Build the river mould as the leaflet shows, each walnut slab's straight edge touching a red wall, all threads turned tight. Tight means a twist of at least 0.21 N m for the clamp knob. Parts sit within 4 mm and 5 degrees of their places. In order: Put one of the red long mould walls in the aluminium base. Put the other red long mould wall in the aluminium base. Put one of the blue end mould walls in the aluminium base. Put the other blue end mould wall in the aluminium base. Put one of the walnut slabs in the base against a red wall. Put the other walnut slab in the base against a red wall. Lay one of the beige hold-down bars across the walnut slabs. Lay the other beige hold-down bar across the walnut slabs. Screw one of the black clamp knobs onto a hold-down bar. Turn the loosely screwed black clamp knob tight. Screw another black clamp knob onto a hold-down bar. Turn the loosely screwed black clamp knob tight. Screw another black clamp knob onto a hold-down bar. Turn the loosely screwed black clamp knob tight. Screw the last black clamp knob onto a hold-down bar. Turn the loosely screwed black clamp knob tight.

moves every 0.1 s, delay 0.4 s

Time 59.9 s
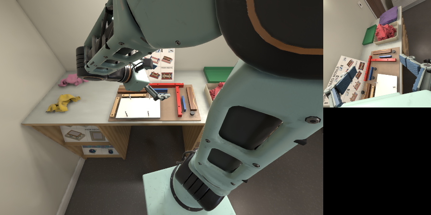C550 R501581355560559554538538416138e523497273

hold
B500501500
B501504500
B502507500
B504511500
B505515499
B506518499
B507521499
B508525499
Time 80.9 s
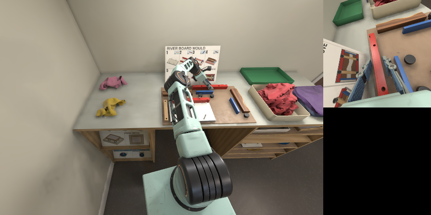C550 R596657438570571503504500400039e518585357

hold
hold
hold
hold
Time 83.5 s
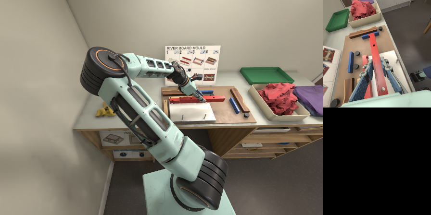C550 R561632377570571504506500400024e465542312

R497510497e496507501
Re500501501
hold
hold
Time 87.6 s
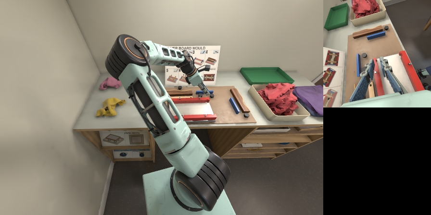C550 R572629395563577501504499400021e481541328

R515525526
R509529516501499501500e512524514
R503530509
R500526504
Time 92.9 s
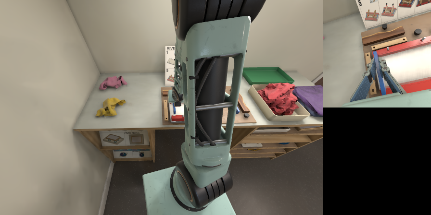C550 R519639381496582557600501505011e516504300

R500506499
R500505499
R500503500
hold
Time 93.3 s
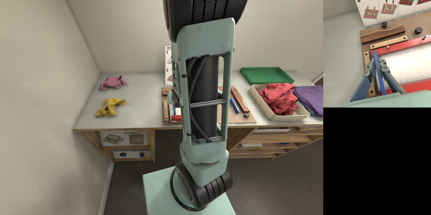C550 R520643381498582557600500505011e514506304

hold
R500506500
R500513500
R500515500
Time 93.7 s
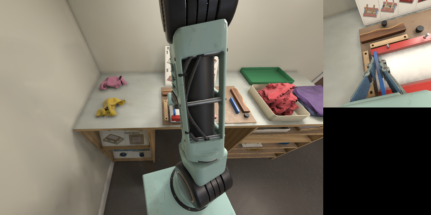C550 R520645381498582557600500505011e512507306

R500512500500500500512
R500507500
hold
hold
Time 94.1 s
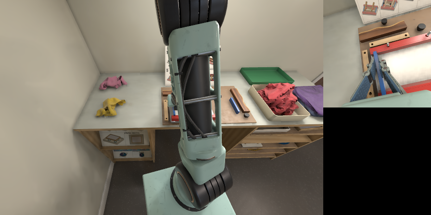C550 R520648381498582557600500505011e511509309

hold
hold
R500488500
R501476500
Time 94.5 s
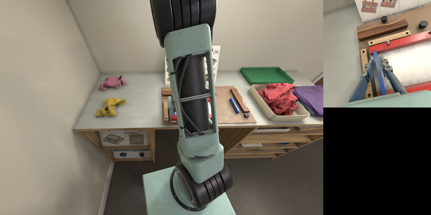C550 R520651381498582557600500505023e509512312

R504465499
R509460500500500500503
R522464501501500500500
R534473503502500500500
R545486503502500500500e526496491
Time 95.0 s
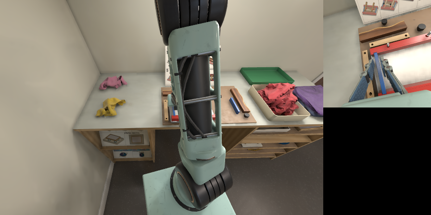C550 R520646381498582557600500505023e512508307

R552495503502500500500
R554501502502500500500
R554502502502500500500
R554502503503500500500
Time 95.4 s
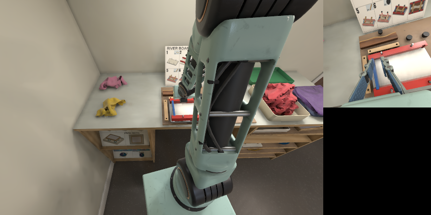C550 R528631382497581558600500505026e524501293

R555501503503500500500
R554501502503500500500
R555502502
R554502503502500499500
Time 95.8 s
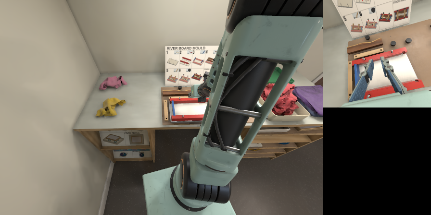C550 R549630383497580560600500505026e534502296

R554502503503500499500
R554501502503501500500e528514513
R554501502503501500500
R554502503503500499500
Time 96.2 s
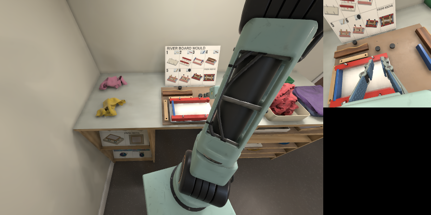C550 R576631385497577564600500505026e543506303

R553503503503500499500
R551506502
R546511502502500500500
R534520502502501500500
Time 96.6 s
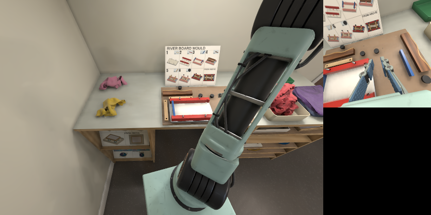C550 R600632386497574567600500505026e555512309

R521527501502501500500
R510526501
R503522500
R500512500
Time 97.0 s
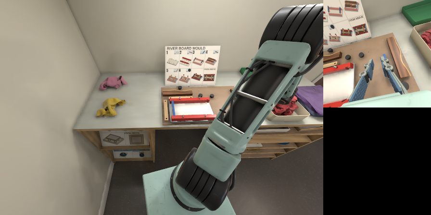C550 R622635388496572569600500506026e568522315

hold
R500500500
hold
hold
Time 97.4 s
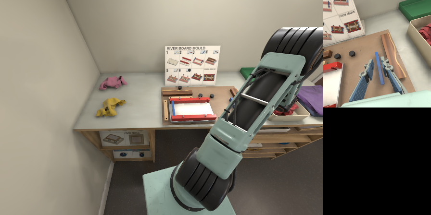C550 R628646388496571570600501505026e575531319

R499505500
R499511501
R500514501
R500513501
R499512500
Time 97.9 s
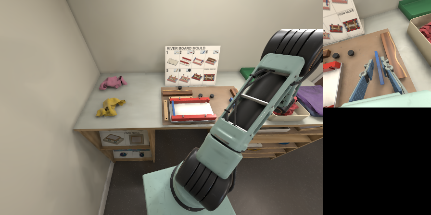C550 R628647388497571570600500505026e576531319

R499510500
R500510500
R501508500500500499500
R500505500
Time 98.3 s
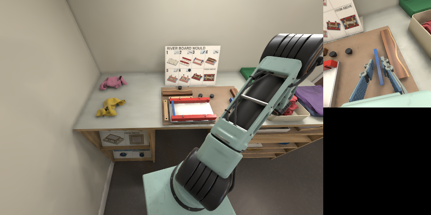C550 R628652388496571570600500505026e577535321

hold
hold
R500500500500500500474
hold
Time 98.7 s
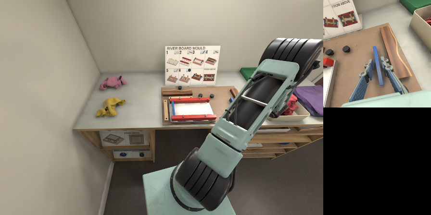C550 R628656388497571570600500505026e579537322

hold
hold
hold
hold
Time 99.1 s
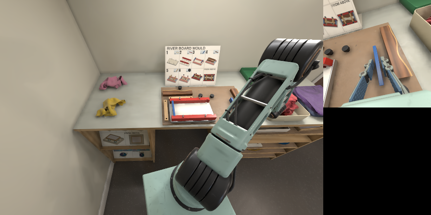C550 R628657388497571570600499505023e579537322

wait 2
R499491500
R495482499
R483478496
R470479494
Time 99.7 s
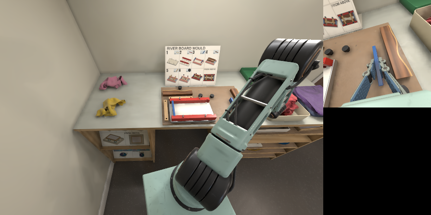C550 R628657388497571570600499505011e579537322

R461481493
R457485492
R456488492
R454487492
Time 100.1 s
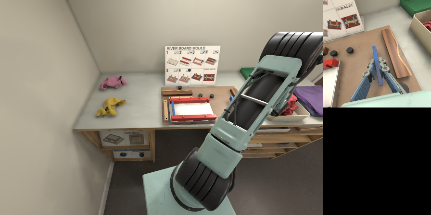C550 R624650388497571570600499505011e575532320

R455487492
R456488492
R459492492
R463497493
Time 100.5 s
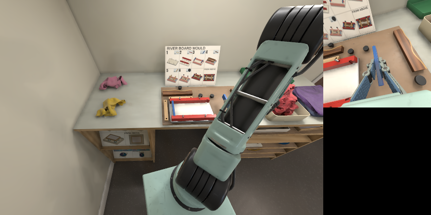C550 R606643384498571570600499504011e564520315

R477506496
R491512498
R498510499
hold
